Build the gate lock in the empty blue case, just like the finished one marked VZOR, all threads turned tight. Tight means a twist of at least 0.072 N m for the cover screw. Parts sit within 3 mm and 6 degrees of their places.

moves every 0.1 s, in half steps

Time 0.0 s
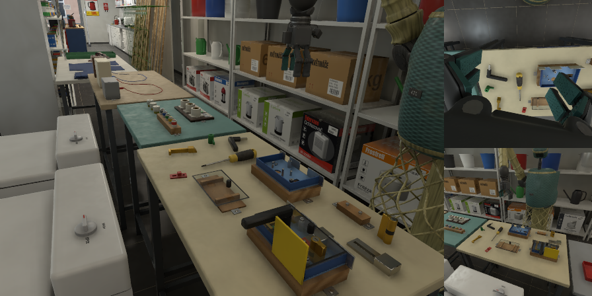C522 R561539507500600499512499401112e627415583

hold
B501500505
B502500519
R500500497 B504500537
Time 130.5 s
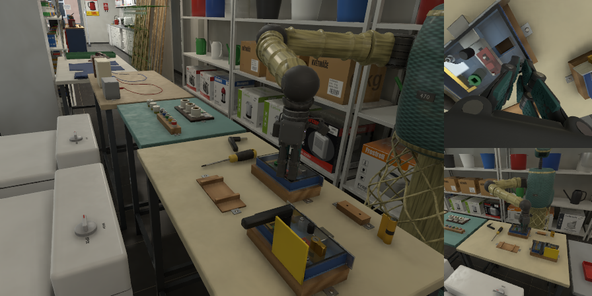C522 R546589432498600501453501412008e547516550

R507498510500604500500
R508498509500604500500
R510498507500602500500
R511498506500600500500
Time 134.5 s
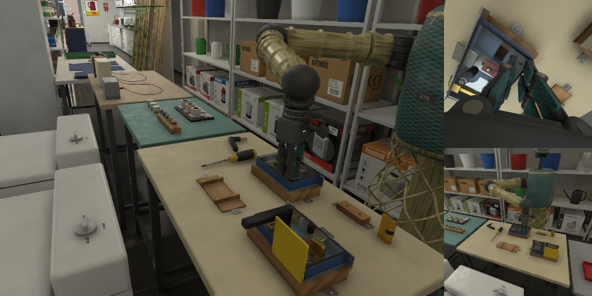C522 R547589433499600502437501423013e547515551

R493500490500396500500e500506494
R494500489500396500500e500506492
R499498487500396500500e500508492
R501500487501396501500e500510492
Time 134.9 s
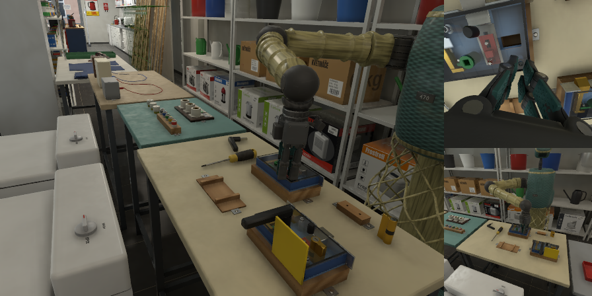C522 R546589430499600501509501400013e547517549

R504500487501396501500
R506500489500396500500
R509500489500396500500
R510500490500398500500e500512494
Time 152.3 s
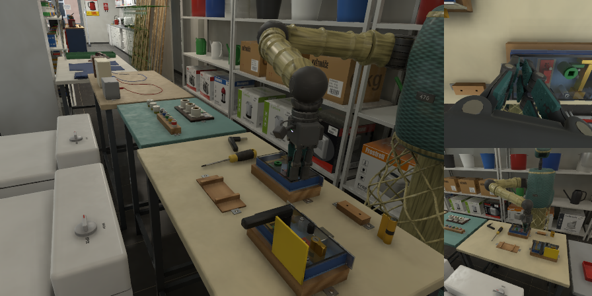C522 R553590431502600501483499599008e547513549

R499500487500602500500e501492493
R496500487499604501500e501492493
R494500489499606501500
R492500491500600500500
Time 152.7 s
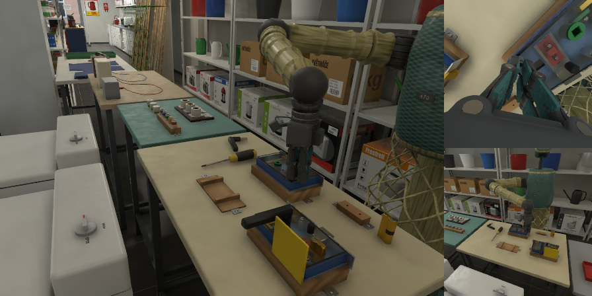C522 R552590428502600500556500583008e548511547

R493498493500584500500
R496498496500546500510
R500496500500490500505
R507496504500442500500e499508507
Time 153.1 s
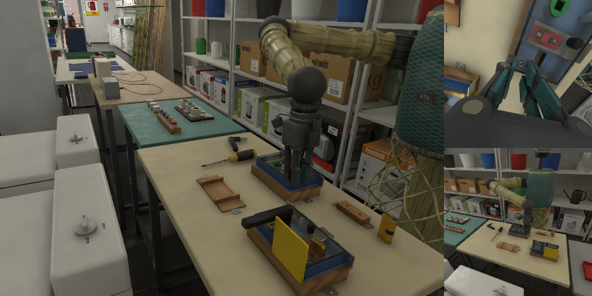C522 R551589427501600500585499553017e548509546

R510496507499414501500e497514511
R510498510500402500500e497514511
R506500511500398500500
R503502511500396500500
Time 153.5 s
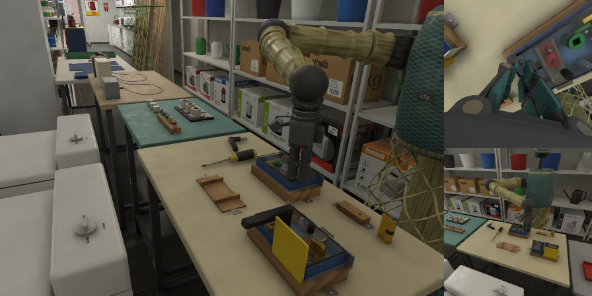C522 R553589429502600500532499595013e547511548

R501500513500396500500
R500498511500396500500e499508510
R497498511500398500500e499512507
R494500511501398501500e499510507
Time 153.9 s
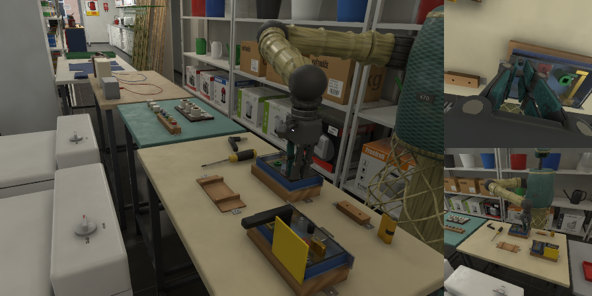C522 R553589432502600501457500590013e547513550

R491500511501396501500e499506507
R491500508500396500500e499506507
R492502506501404499500e499510504
R492504503501418499500
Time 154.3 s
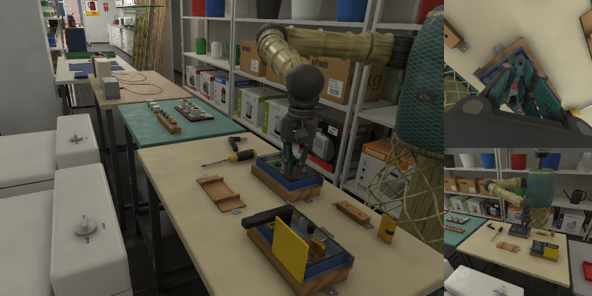C522 R551589434501600502410500544013e547515552

R493504501500440500500
R497502500500470500500
hold
hold
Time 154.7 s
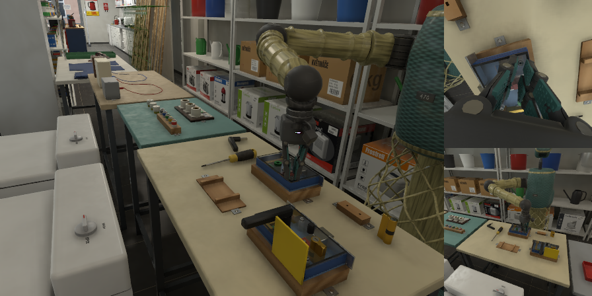C522 R550589434501600503400501509013e547515552

R500500500500502500487
hold
hold
hold
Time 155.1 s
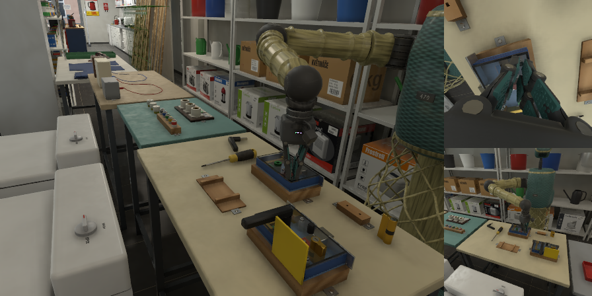C522 R550589434501600503401501510008e547515552

R500500500499502501500
R503500500499524501500
R506500497500554500500
R508500494501580499500e501496493
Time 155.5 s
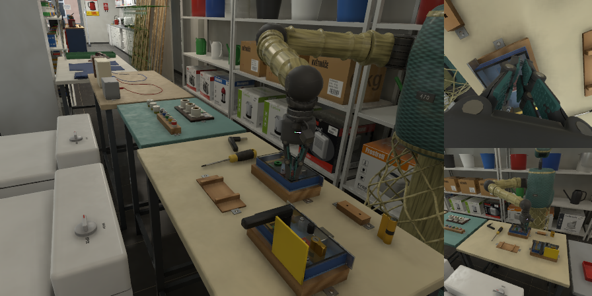C522 R551589434501600502404500528008e547515552

R510500493500596500500e501496493
R509500492500602500500e500500494
R507500490500604500500e500498494
R506500489500604500500
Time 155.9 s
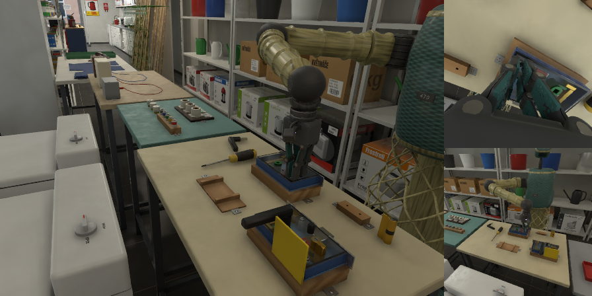C522 R553589432502600502447500585008e547514550

R504500487500604500500
R503500489500604500500
R500500489500604500500e501494493
R497500489500604500500e501496493
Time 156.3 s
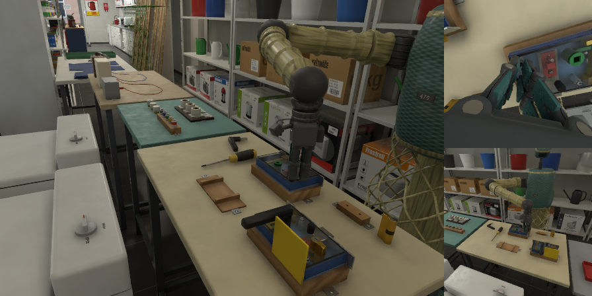C522 R553590430502600500521499598008e547512548

R494500489500604500500e501496493
R492500489500602500500
R492500491499592501500
R492500494499574501500
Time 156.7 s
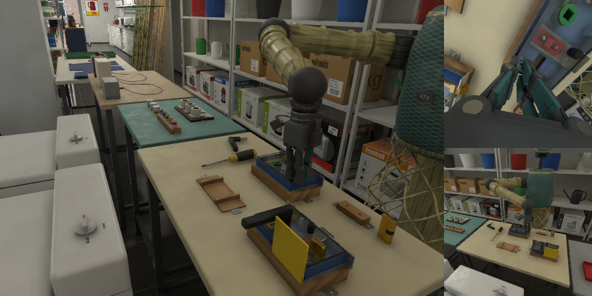C522 R552590428501600499581499558008e548510546

R496500496500544500500
hold
hold
R500498500499500501500
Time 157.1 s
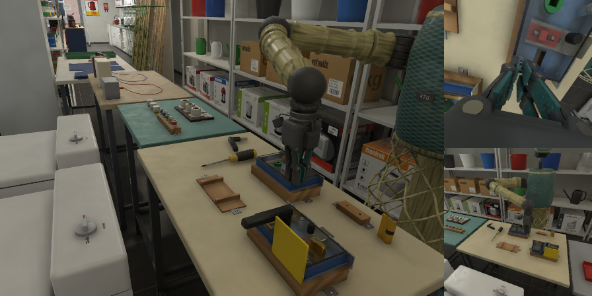C522 R551590427501600499591499541008e548509546

R500496500499500501510
R500496500500500500506
R501494499
R501498499
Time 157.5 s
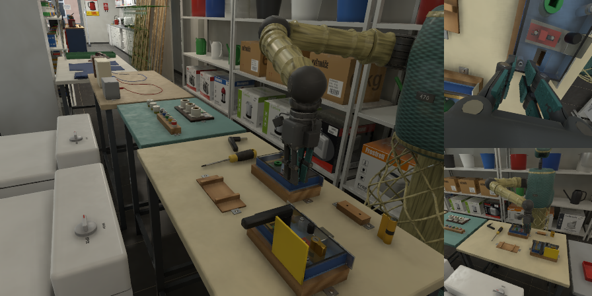C522 R551589427501600499591499541018e548509546

hold
R500500500
hold
hold
hold
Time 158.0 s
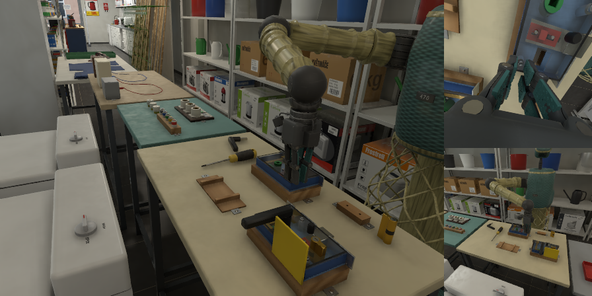C522 R551589427501600499591499541014e548509546

R501482499500498500500
R506464494500488500500
R521454482500460500500e503490489
R535460468500432500500
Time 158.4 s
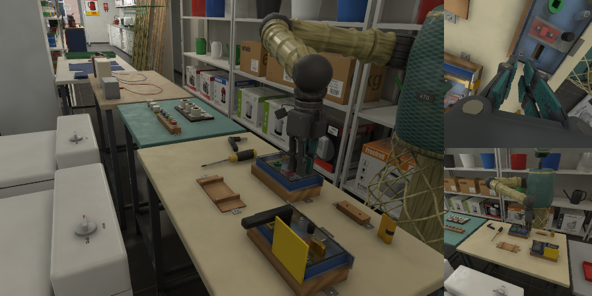C522 R554581425501600499581499559014e548506545

R543474460501416501500
R545484458501412501526
R547492456500410500500
R545496458500408500500e507514456
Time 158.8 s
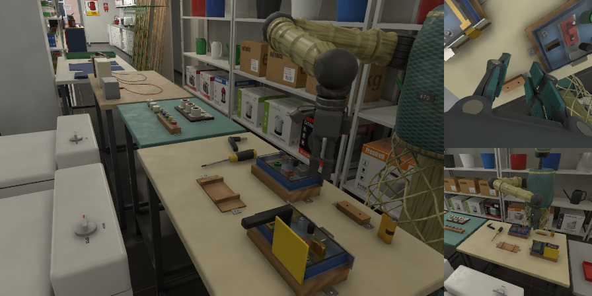C522 R563578416501600500528499596040e550506536

R545500458499408501500e509514455
R545500458499408501500e510512453
R545498458499408501500e511510452
R547498459499408501500e511512455
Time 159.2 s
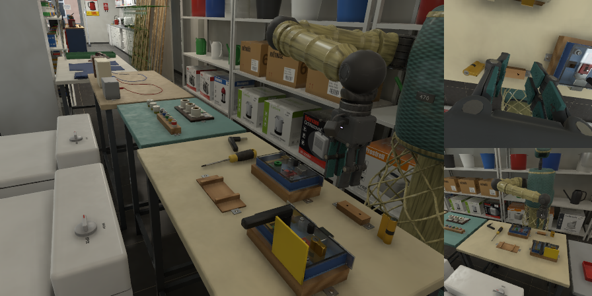C522 R572578408501600500468500595040e552508526

R547502459500408500500e513514453
R545502458501408501500e516508451
R545500458499410501500e516508453
R545498458499410501500e517510452
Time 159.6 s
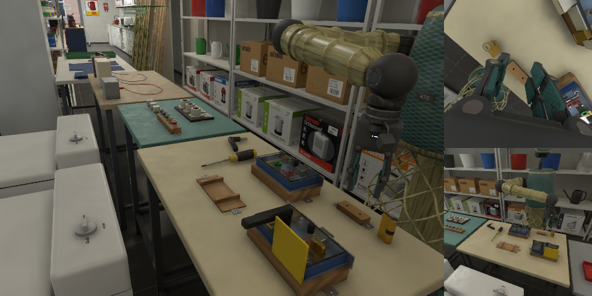C522 R583578398500600501411500546040e555511515

R545500458500408500500e518510453
R544500459500410500500e520508452
R541504462499416501500e517510460
R535508468499428501500e516512465
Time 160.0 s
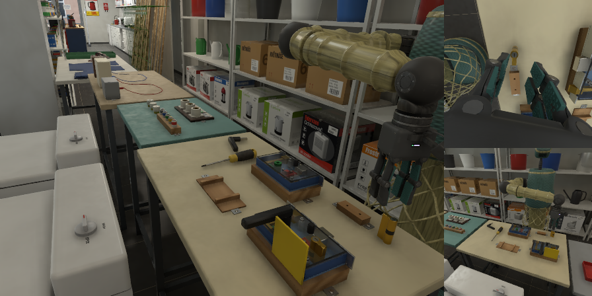C522 R591579390500600501400500490040e559513506

R524516479500450500500e510518476
R514520489500472500500e506514486
R504514496
hold
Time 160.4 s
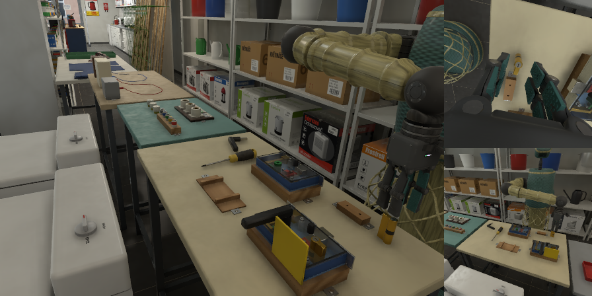C522 R594582387500600501406500466040e561515502

R501498499499500499500
hold
R500500500
hold
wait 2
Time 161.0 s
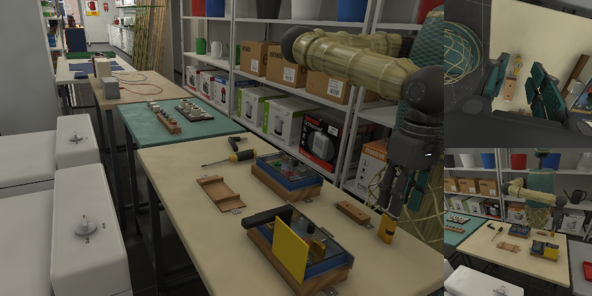C522 R595582387500600500406500466040e561515502

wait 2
R499508501500500500487
R499520501
R500536500
R500546500
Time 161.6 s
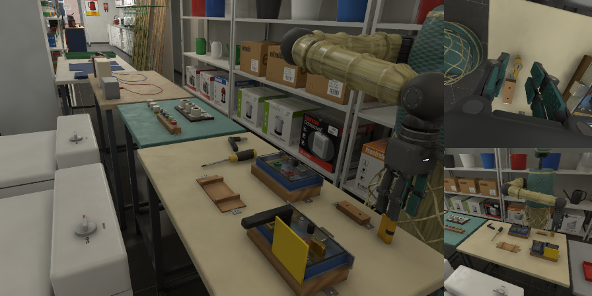C522 R594586387500600500406500466040e561517502

R500540500
R500524500
R501510499500500500500
hold
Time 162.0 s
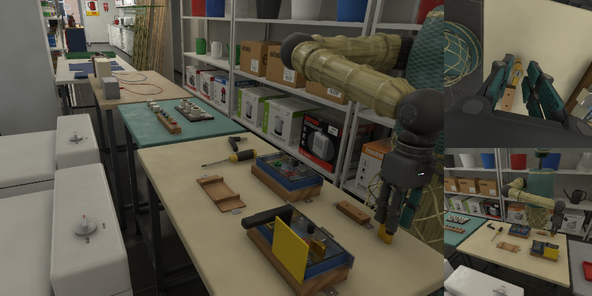C522 R594592387501600500406501466027e561521501

hold
R501498501500500500473
hold
hold
